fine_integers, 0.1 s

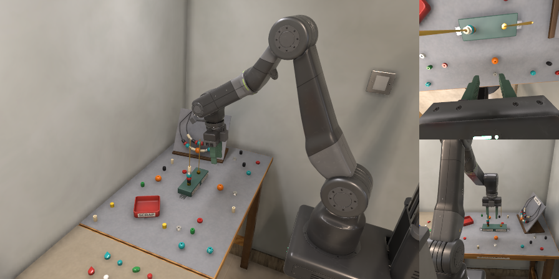R 499 -139 159, -13 0 -99, 0 -100 0, 41. Base. Camera 162 776 748, 33 -82 -47, -91 -40 5
49921,-13937,15930,-31327,-78,2000,4092,0,0,0

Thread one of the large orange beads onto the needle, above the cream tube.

48581,-15535,11393,-31389,-87,717,4092,-18,11,1
